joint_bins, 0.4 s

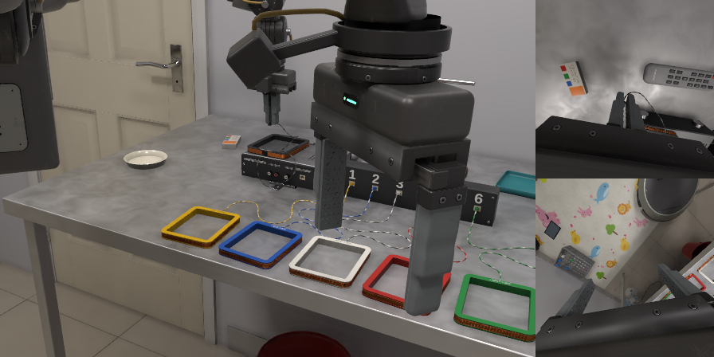R joints -2 117 4 128 -73 23 132, 340 -484 258, -1 0 -100, -1 100 0, 110. L joints 98 37 -115 67 -72 9 -21, 638 437 84, 6 4 -100, 63 -78 0, 6. Torso joints 798. Base. Camera 148 -772 444, 34 86 -37, 93 -37 1

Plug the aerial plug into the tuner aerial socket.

128 128 128 128 128 128 128 255 149 139 126 172 122 130 80 0 128 128 128 128
